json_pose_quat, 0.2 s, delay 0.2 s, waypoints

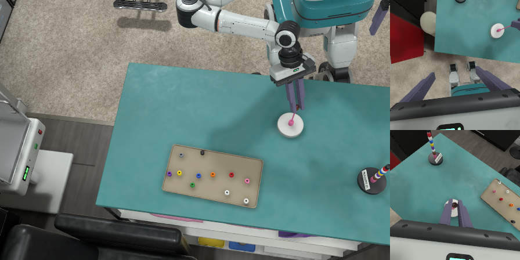R 467 -228 958, 48 13 -87, 26 -97 0, 17. L 325 78 1109, 0 0 -100, 0 -100 0, 128. Base. Camera 1017 -551 2194, -39 -1 -92, 14 99 -6
{"right": {"position": [0.467, -0.228, 0.958], "rotation": [0.033, -0.958, -0.126, -0.255], "gripper": 0.017}, "left": {"position": [0.325, 0.078, 1.109], "rotation": [0.000, 1.000, 0.000, 0.000], "gripper": 0.128}, "base": [0.000, 0.000, 0.000]}

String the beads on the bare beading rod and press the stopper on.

{"right": {"position": [0.468, -0.228, 0.868], "rotation": [0.034, -0.959, -0.122, -0.255], "gripper": 0.000}, "left": {"position": [0.326, 0.078, 1.110]}}
